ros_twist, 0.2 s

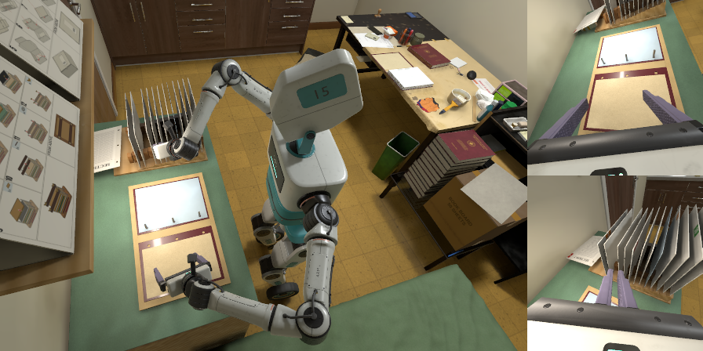R 564 -203 249, 44 -64 -63, -88 -44 -17, 11. L 521 236 122, 32 -63 -71, -94 -30 -16, 128. Base. Camera 408 610 1151, -21 -56 -80, -97 20 12

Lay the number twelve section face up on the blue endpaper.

right_twist: {linear: {x: -0.044, y: -0.160, z: 0.027}, angular: {x: -0.59, y: 0.17, z: -0.75}}
right_gripper: {position: 0.011}
left_twist: {linear: {x: 0.000, y: 0.000, z: 0.000}, angular: {x: 0.00, y: 0.00, z: 0.00}}
left_gripper: {position: 0.128}
cmd_vel: {linear: {x: 0.000, y: 0.000}, angular: {z: 0.00}}
